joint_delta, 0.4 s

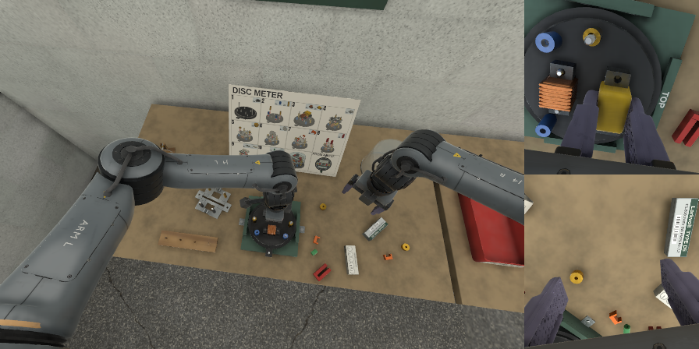R joints 84 44 -109 95 -68 -6 -6, 480 -270 138, 0 0 -100, -56 -83 0, 94. L joints 73 6 -106 81 -70 -14 75, 421 -7 75, 0 0 -100, 100 0 0, 29. Torso joints 546. Base. Head 7 66. Camera 219 7 836, 40 5 -91, 12 -99 0

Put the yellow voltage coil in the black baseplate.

L488496493482514495487495
